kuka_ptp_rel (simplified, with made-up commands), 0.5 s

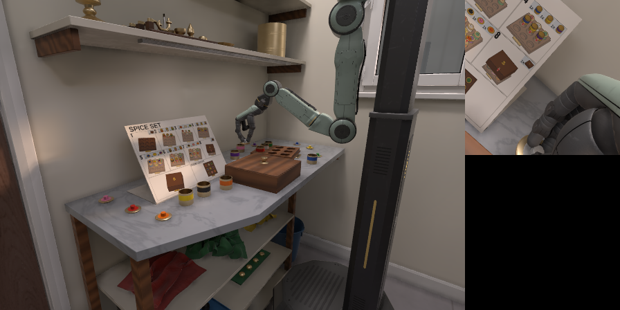R joints -14 -10 134 -1 -88 3, 459 109 160, -1 1 -100, 98 19 -1, 6, tips 19 41 149, 31 65 150, 8 67 150, -13 52 68. Torso joints 740. Base. Camera -236 1053 402, 61 -74 -27, -77 -63 0

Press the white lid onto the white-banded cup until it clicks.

PTP_REL {A1 21.31, A2 5.26, A3 -6.01, A4 8.56, A5 0.28, A6 -11.71}
GRIP(0.0)
